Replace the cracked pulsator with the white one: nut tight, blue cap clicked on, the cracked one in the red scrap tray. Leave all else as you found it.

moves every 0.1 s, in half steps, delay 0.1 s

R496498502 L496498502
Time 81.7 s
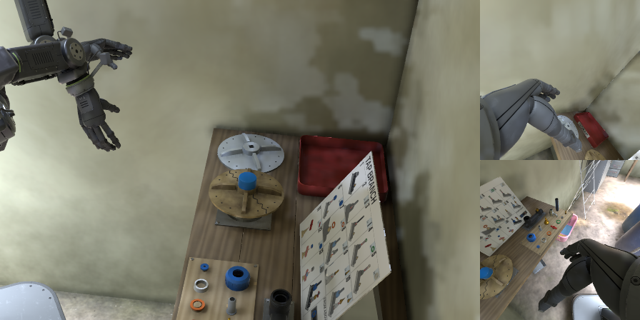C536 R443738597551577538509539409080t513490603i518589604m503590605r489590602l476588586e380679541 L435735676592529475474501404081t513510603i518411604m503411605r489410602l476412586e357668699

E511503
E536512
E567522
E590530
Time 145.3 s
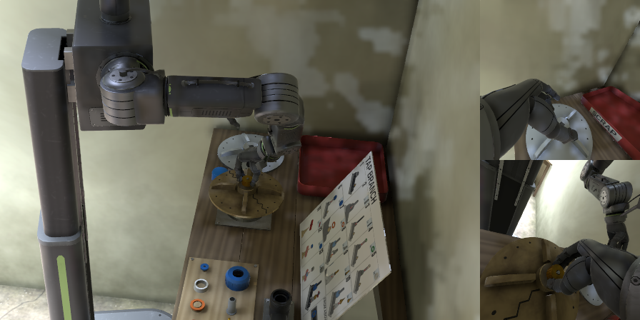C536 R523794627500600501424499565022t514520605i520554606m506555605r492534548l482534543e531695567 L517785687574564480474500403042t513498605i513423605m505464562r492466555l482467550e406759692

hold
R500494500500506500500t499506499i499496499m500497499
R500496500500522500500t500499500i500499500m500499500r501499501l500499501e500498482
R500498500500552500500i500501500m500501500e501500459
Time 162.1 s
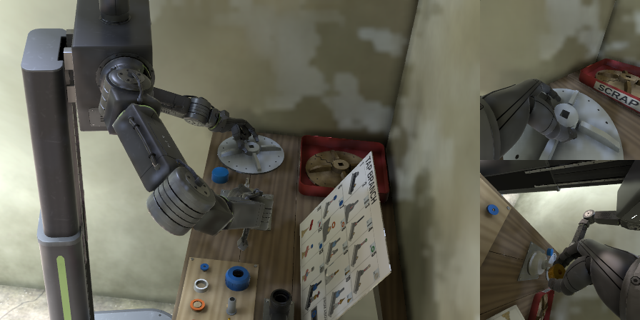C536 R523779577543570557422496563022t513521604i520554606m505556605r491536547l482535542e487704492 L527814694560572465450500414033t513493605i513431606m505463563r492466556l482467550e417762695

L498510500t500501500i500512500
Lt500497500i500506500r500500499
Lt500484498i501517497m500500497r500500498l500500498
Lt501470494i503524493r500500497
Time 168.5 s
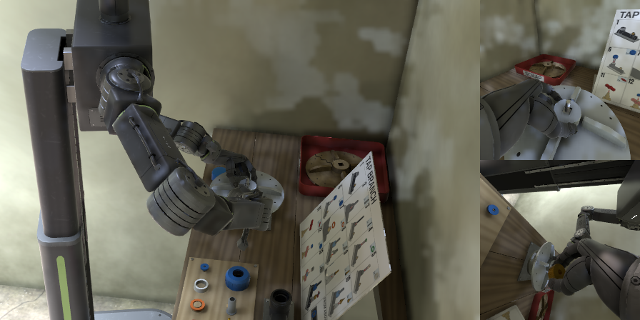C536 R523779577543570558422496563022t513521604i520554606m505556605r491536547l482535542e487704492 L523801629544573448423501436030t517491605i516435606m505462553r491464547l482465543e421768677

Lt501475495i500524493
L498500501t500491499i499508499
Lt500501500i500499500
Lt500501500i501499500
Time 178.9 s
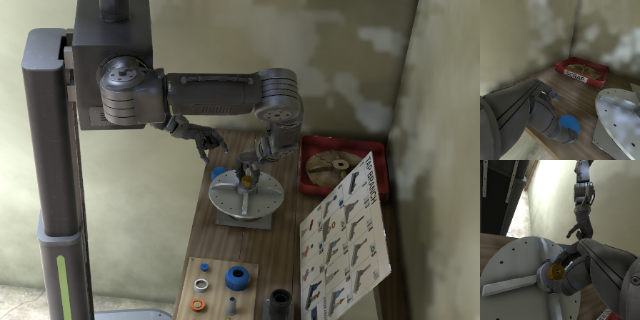C536 R523795627500600500440500580023t513519604i520555605m505555605r492534554l482533549e531693566 L502803665555567450432500427043t513499605i513423606m505464562r491466555l482467550e394750693

R497498497502636500500r500500498l501500498
R499498498502644500500t502509498m500496499r500500498l501500498
R498498500500646500500t503511498i500495499r500500498e495558431
R498500500500648500500t504512498i500494499m499495498r500500498l500500498e487604425
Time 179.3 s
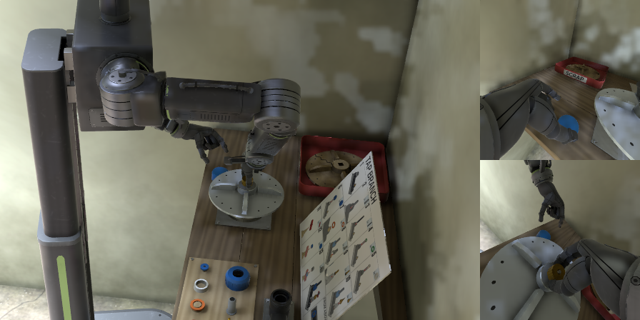C536 R524795627500600501514499599023t511519604i520554605m506554605r492534552l483533547e531696556 L502803665555567450432501427043t513499605i513423606m505464562r491466555l482467550e394750693

R497500495498648500500r500500498l500500498
R497500495498648500500i499496499r500500498
R497500495498646500500t504513497m500496499r500501498l500500498e480604534
R494500499498624500500t502507498i499497499m500497499r500500499l500500499e492554570
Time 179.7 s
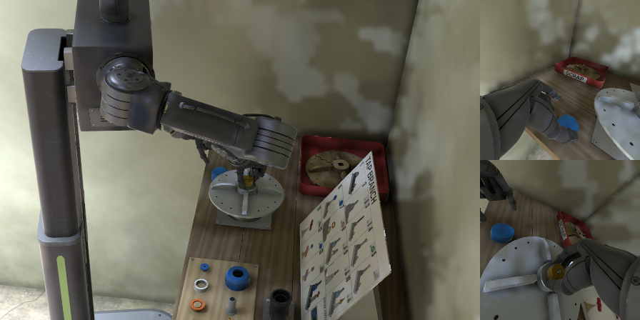C536 R524795627500600500583500556022t513520604i520555605m505555605r492534549l482533545e528715551 L502803665555567450432501427043t513499605i513423606m505464562r491466555l482467550e394750693

R494500499500568498500t499500500i500498500m500499500r500500501l500500501e503508558
R496500499500498498500t499498500i500499500m500500499
R496500499500432500500t500497501i501500500m500500499
R497500497500388500500t500497500i500501500m500501500e502464431
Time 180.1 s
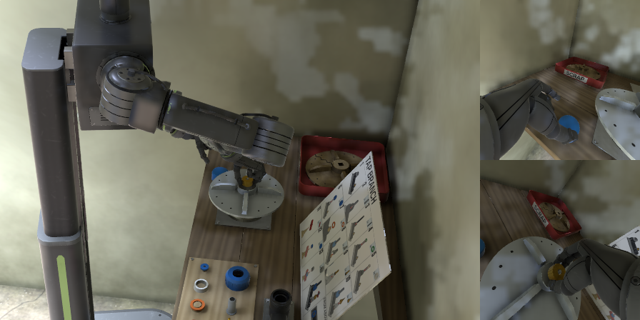C536 R524796627500600500591500542025t512518604i520556606m505556605r492534550l482533545e529714557 L502803665555567449432500427043t513499605i513423606m505464562r491466555l482467550e395750693

R497498497500364500500t500497500i500502500m500502500e499460424
R497498497502354500500i500503500m500503500
R496498499502352500500t500499500
R498496500504354501500
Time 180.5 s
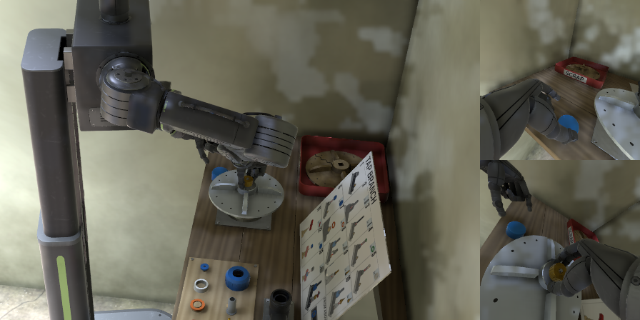C536 R523796627500600499534501594031t511515604i520559606m505560605r492534550l482533546e530705549 L501803665555567450432501427043t513499605i513423606m505464562r491466555l482467550e394750693

R501494502504356501500t500501500
R502492500502358500500t501505500i499495500m501497501r500500505l500500505e505430604
R502494499500356500500t501506500i499494500m501496501e501480586
R500498492496372499500t501502500i500494500e498518551 Le500500500
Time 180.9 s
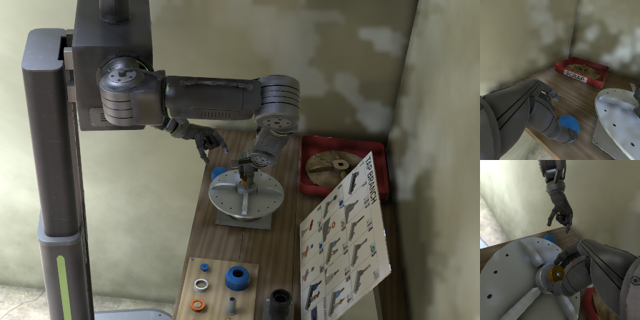C536 R523795628500600503455498590029t513515605i520556606m505558605r492534554l482533549e531692564 L502803665555567450432501427043t513499605i513423606m505464562r491466555l482467550e394750693

R503500488494426499500i500498500m500497500e500528518
R502502492496494499500t500507499i500498499m500498499l500500499e501518480
R501500496498564500500t500511498i499495498m500497498r500500498l500500498e504502458
R499500498500610500500t500512498i499493498m500495498l501500498
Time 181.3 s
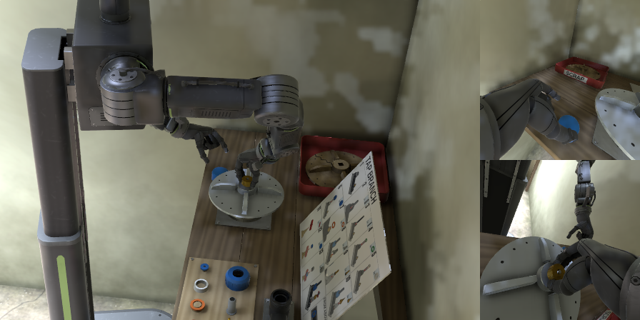C536 R523795627500600500438500579023t513519604i520555606m506556605r492534555l482533549e531695563 L501803665555567449432500427043t513499605i513423606m505464562r491466555l482467550e394750693

R499500498500636500500r500500497l501500498
R500498500502644500500t502511497m499495498l501500498
R500498500502646500500r500500498e499524469
R500500500500646500500r500500498l500500498e494578445
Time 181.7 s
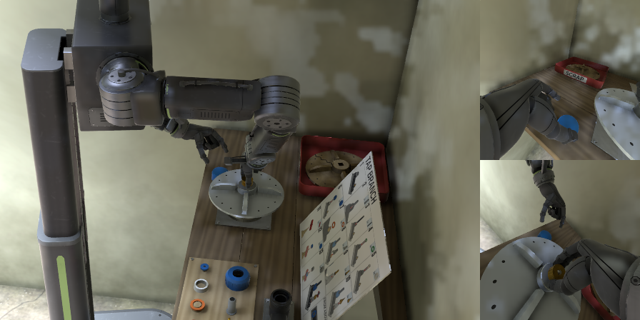C536 R523795628500600501512499599023t512519604i520553605m505555605r492534552l483533547e531693559 L501803665555567450432501427043t513499605i513423606m505464562r491466555l482467550e394750693

R499500496498646500500i499496499m500497499r500500498e485622439
R497500493496646501500r500500498l500500498
R497500493498646501500t503513498r500500498
R497500495498634500500i499495498r500501498l500501498e484582552
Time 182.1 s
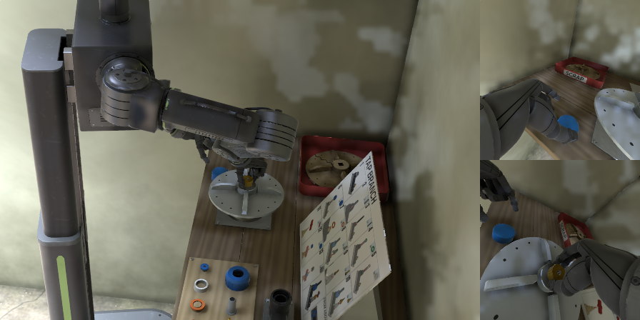C536 R524795627499600501581500558022t512520604i520554606m505556605r492533550l482533545e529712553 L502803665555567450432501427043t513499605i513423606m505464562r491466555l482467550e394750693

R497500497498592500500t503510498
Ri499493498m500495499
hold
Rm500495498r499501499l500501499
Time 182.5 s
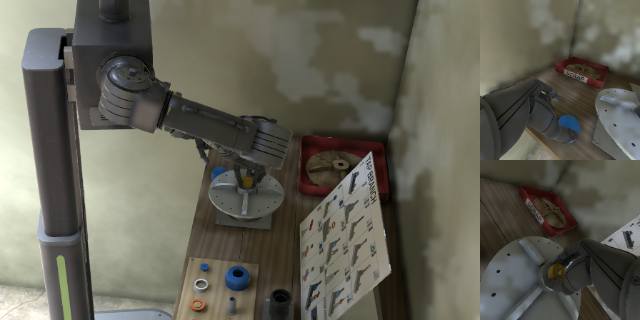C536 R524795627500600500598500522022t513520604i520555605m505556605r492534548l482534544e527718559 L502803665555567450432500427043t513499605i513423606m505464562r491466555l482467550e394750693

hold
R496500499t501508498i499493498
R496500499500490500500t500504499i499497499m500498499
R496498499500472500500t499500500i500501500m500500501r501499501l500499501e506480491
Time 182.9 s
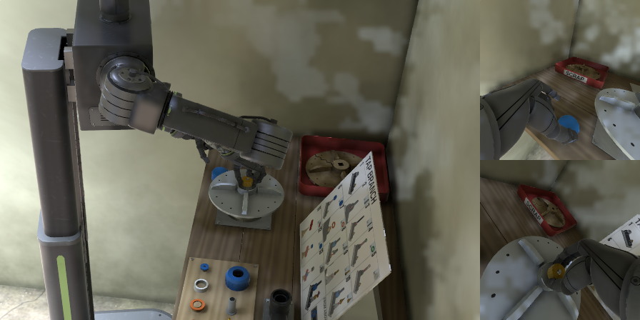C536 R524795627500600500598500522023t513520604i521555605m506556605r491535547l482535543e527718559 L502803665555567450432501427043t513499605i513423606m505464562r491466555l482467550e394750693

R496498499500438500500t500499500m500501500
R496500499500400500500t500498500i500501500m500502500e509452445
R497500497500372500500t500497500i500502500m500502500e503454425
R499498496502358500500t500497500i500503500m500503500e501448433
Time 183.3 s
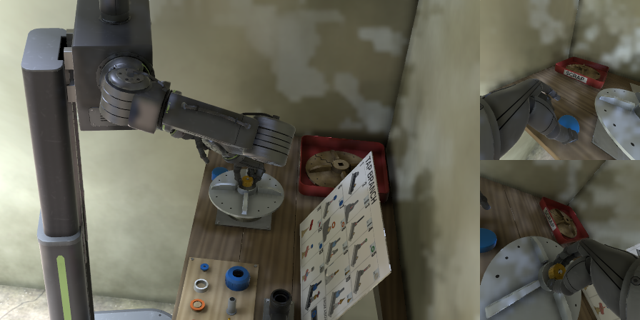C536 R523796627500600499578501563027t513518604i521557606m505559605r492534548l482534544e529712552 L501803665555567450432501427043t513499605i513423606m505464562r491466555l482467550e394750693

R499498498502354500500t500498500m500503500
R498496500504352501500t500499500i500502500
R500496500504352501500t500501500i500503500r500500502l500500501
R501494502504354501500i499497500m500499500r499500507l501499505e510410609
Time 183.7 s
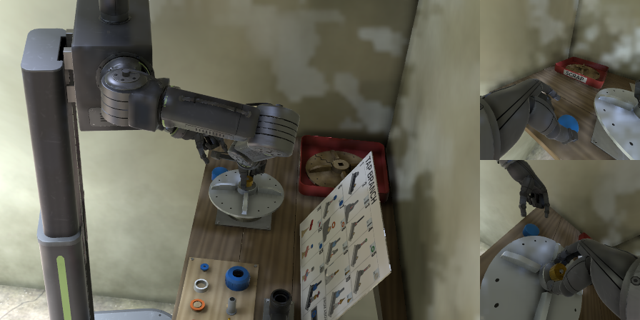C536 R523796627500600500506500600032t513517604i521560606m506562605r492534549l482534544e531698553 L502803665555567450432501427043t513499605i513423606m505464562r491466555l482467550e394750693

R502494499502354500500t499505500i499494500m500495500l501499506e502450605
R499496494498354500500t499500500e498496578
R500498490496396499500i500495500m500495500e499516541
R502500490494456501500m500495500e500516510
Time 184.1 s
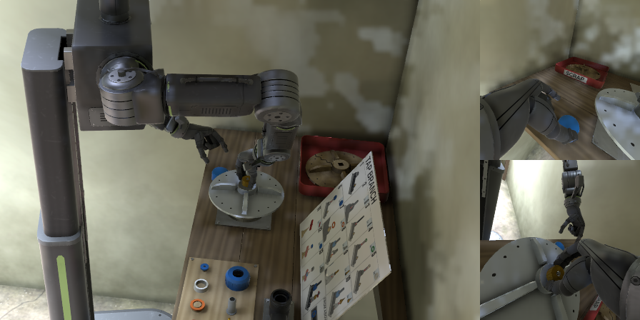C536 R523795627500600502434498575027t513516605i520555606m506557605r491534555l482533550e531694567 L501803665555567450432501427043t513499605i513423606m505464562r491466555l482467550e394751693

R501500494496532501500t499503500m500499500
R500500498498588500500t500508499i499495498m500498499r500500499l500500499
R500500498500626500500t501512498i499493498m500496498r500500497l500500498
R500498498500640500500i499493498
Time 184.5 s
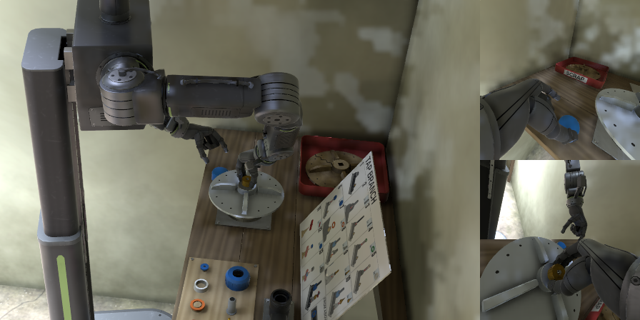C536 R523796627500600500461500592023t512519604i520554606m506555605r491534554l482533549e531693562 L501803665555567450432501427043t513499605i513423606m505464562r491466555l482467550e394750693

R500498498500646500500t502513497i499492498m499495498l501500498
R500498500500646498500r500500498l501500498e495564443
R498498500500646498500r500500498e484618428
R497500495498646500500r500500498l500500498
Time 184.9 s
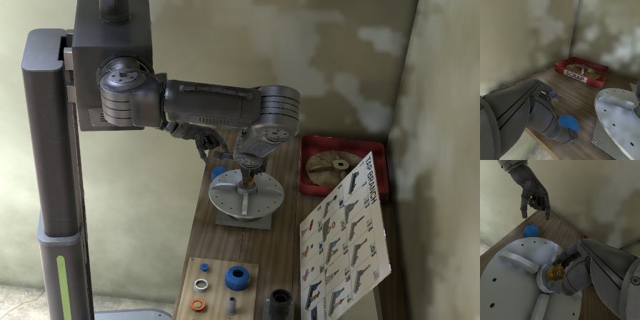C536 R523795628500600501542499591022t511518604i520552605m505554604r491534552l483533547e531701553 L502803665555567450432501427043t513499605i513423606m505464562r491466555l482467550e394750693

R498500491498646501500
R497500493498644501500t503512497i499495498m500497499r500500498e482590551
R497500497499602498500t501504499i499496499m500498499r500500499e495538565
R497498497499542496500t499498501i499498500m500499500r500500501l500500501
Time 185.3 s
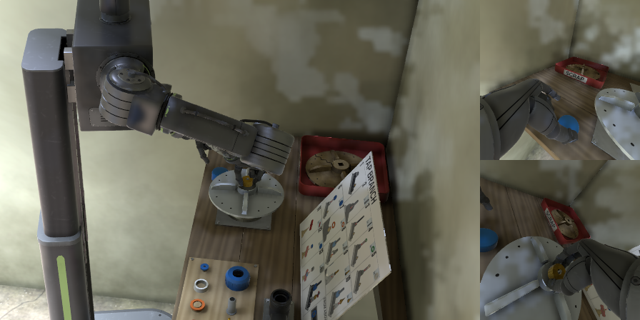C536 R524796627499600500594501535022t512520604i521555606m505556605r492534550l482533545e528717556 L502803665555567450432501427043t513499605i513423606m505464562r491466555l482467550e394750693

R497498497500468498500t499497501i499499500m500499500e509464504
R497500497500410500500t499497500i500500499m500500499e507458452
R497500497500374500500t500496499i500500499m500501499e504452429
R497500497500358500500t500496499i500501499m500503499e501452433
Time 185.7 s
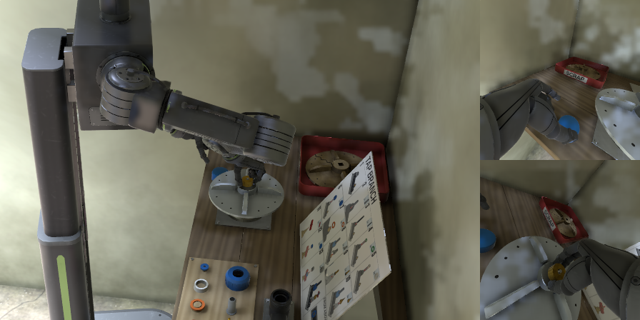C536 R523796627499600499578501562028t511517604i521557606m505557604r492534551l482533546e529712552 L502803665555567450432501427043t513499605i513423606m505464562r491466555l482467550e394750693

R496498499502352500500t500498500i499501500m500503500
R498498501504350501500t500501500
R500496502504352501500
R501494502504354499500t502501501i500498500m501502501r500500502l500500502e510408607
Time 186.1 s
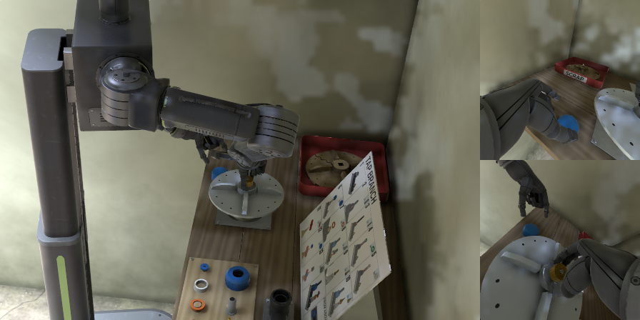C536 R523796627500600500507500600031t511515604i520558606m504560604r492534551l482533546e531699553 L501803665555567450432501427043t513499605i513423606m505464562r491466555l482467550e394750693

R502494499502354499500t501506501i500495500m501497501r500500504l500499504e503452601
R499496494500352500500t501508501e499496574
R501500488496390501500t499502500m500495500e499522539 Le500500498
R503500488494450501500m500495500e500524502
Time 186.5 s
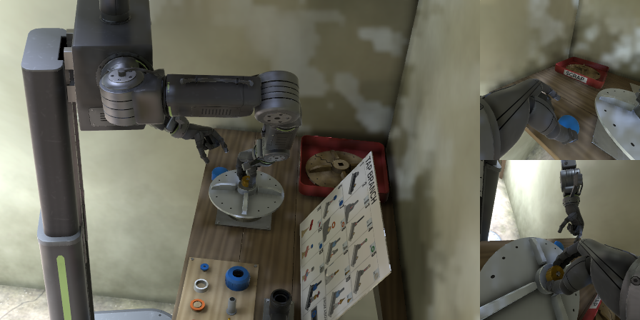C536 R523795627499600502435498576026t514516606i520553606m505557605r492534555l482532550e531694566 L502803665555567450432501427043t513499605i513423606m505464562r491466555l482467550e394750693

R502502492496522499500t499507498i500498499m500499499e501512467
R501500496498582500500t500512498i499495499m500498499r500500499l501501499
R499500498500620500500t501516497i499492498m500496498r500500497l501500498
R500498498500640500500t502515497m500495498
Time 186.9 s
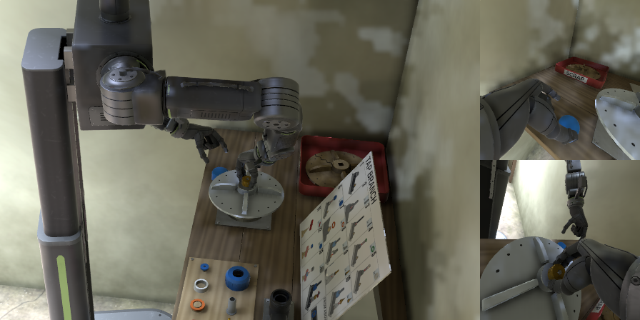C536 R523796627499600500460500591023t512520605i520554606m505556605r492534554l482533549e531694561 L501803665555567450432501427043t513499605i513423606m505464562r491466555l482467550e394750693

R500498500500644500500l501500498e502500476
R500498500500646498500r500500498l501500498e498542465
R498500500499646498500r500500498e490598444
R499500496498646500500t504515496r500500498l500500498e483626451
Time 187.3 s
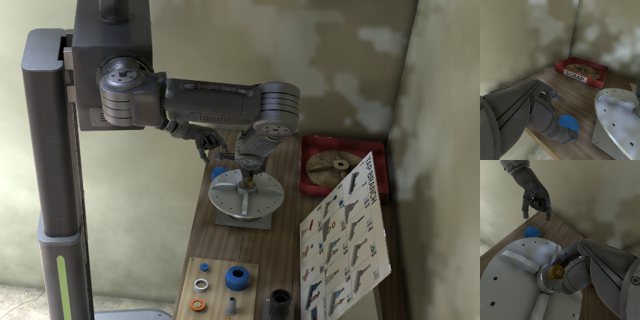C536 R523795628500600502540498592022t511519605i520552606m506555604r492534551l483533547e531699555 L501803665555567450432501427043t513499605i513423606m505464562r491466555l482467550e394750693

R499500494496646501500
R499500494498646501500t505515497m499497499r500500498e478608532
R497500497498608500500t501506499i499496499m500498500r500500499e488562551
R496500499499548498500t498499500i500498500m500499500r500500501l500500501
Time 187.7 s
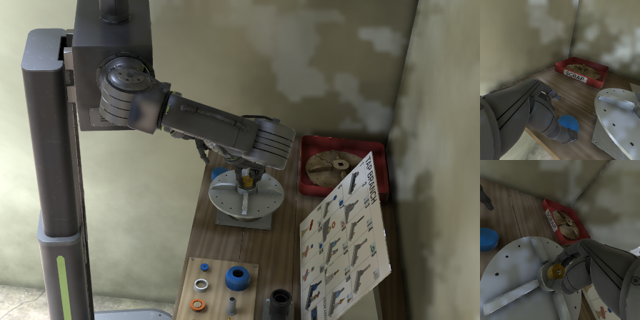C536 R524796627499600501593501536022t513521605i521554606m505556605r492534550l482533545e528716556 L501803665555567450432501427043t513499605i513423606m505464562r491466555l482467550e394750693

R496500499499474498500t498497500i499499500m501500500e506476499
R497500497500414500500t499497500i499500499m500501499e506460456
R497500495500378500500t500497500i499501499m500502499e504454431
R497500495500360500500t500496500i500502499m500503500e502452431
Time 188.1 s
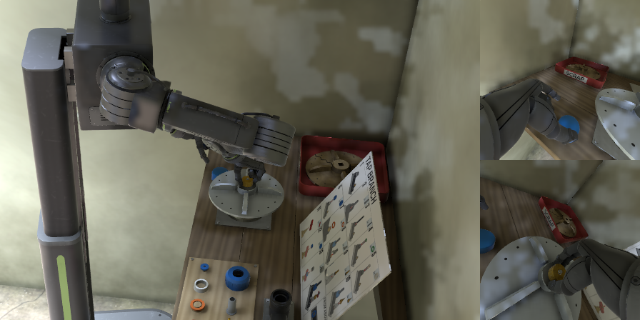C536 R524796627500600499579501561027t511517605i520556606m506558604r492534551l482533547e529712553 L502803665555567450432501427043t513499605i513423606m505464562r491466555l482467550e394750693

R497498497502352500500t501498500i500507500m500505501r500500502l500500501
R496498499504350501500t501500500i500507500r500500503
R500496502504352501500t502501500i499506500l500500501
R501494502504352499500t501503500i500502500m500499500r500500503l500500503e511408613
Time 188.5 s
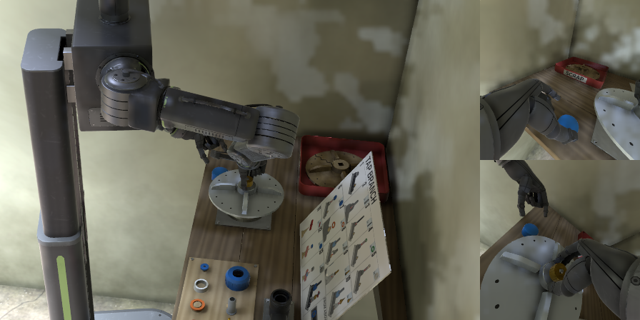C536 R523796627500600500508500600034t512516605i520563606m506562605r492533554l482533548e531699553 L501803665555567450432501427043t513499605i513423606m505464562r491466555l482467550e394750693

R502494500502352500500t501507500i500495500m500495500e503444603
R501496496500352500500t501504500i500489500e500494582
R501500488494390501500t500502500i500494500m500495500e498520543 Le498498500
R502500490494450499500i500494500m500495500e500522508
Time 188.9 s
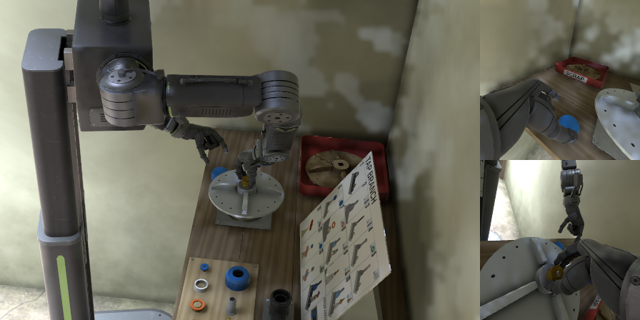C536 R523795627499600502435498576027t514516605i520555606m506557605r492533556l482533550e531694567 L501803665555567450432501427043t513499605i513423606m505464562r491466555l482467550e394750693

R502502492496524499500t498503499i500499500m500499500e502516466
R500500498498584500500t500507498i500496499m500499499r500500499l500500499e502498447
R499498498500622500500t500511497i499494498m499497498r500500498l501500498
R498498500502640500500t501513497i499493498m499494498r500500497
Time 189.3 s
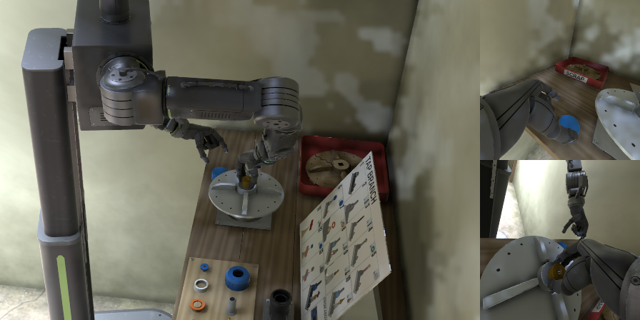C536 R523796627500600499460500591023t512520604i520555605m506557605r492533555l482533549e531694561 L501803665555567450432501427043t513499605i513423606m505464562r491466555l482467550e394750693

R500496500502644499500t501512498l501500498e502502476
R500498500502646499500r500500498l501500498e497550452
R499498498498646500500m500496499r500500498e488606429
R499500496498646501500t503514497i499497499m500498499r500500498l500500498e477640439
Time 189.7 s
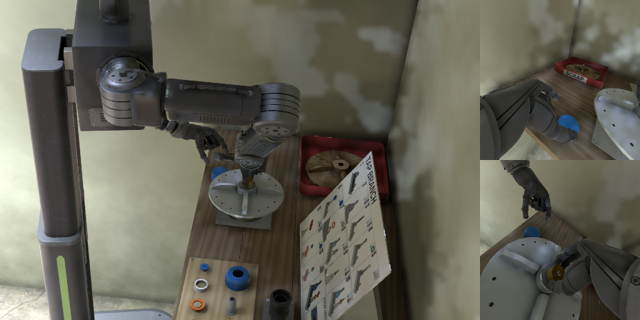C536 R524796628500600502540498592022t511518605i520552605m505554604r492533552l483533547e531700554 L502803665555567450432501427043t513499605i513423606m505464562r491466555l482467550e394750693

R497500493496646501500r500500498l500500498
R497502493498646501500e479604538
R497500497498618500500t504513497i499495498r500500498l500500498e491554568
R496500499499574498500
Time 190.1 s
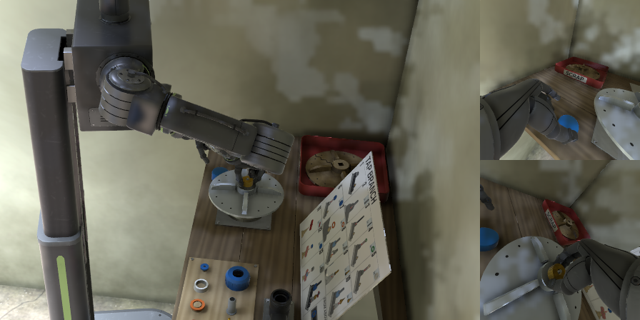C536 R524796627499600501594500535022t512521604i520555605m505556605r492533550l483533545e527718556 L501803665555567450432501427043t513499605i513423606m505464562r491466555l482467550e394750693

hold
Rt503511497i499493498m500495498r500501499l500501499
hold
hold
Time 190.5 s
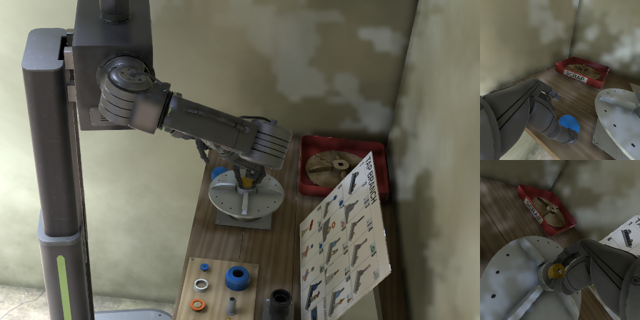C536 R524796627501600500598499521022t512521604i521555605m505556605r492534548l482534543e527718559 L502803665555567450432501427043t513499605i513423606m505464562r491466555l482467550e394750693

R498498500500484500500t502507499i499495499m500496499
R498498500500464500500t500502500i500498500m500499500e508472483
R499498498500426502500t500499500i500501500m500501500
R497498497500392502500t499499500i500501500m500502500e509448436
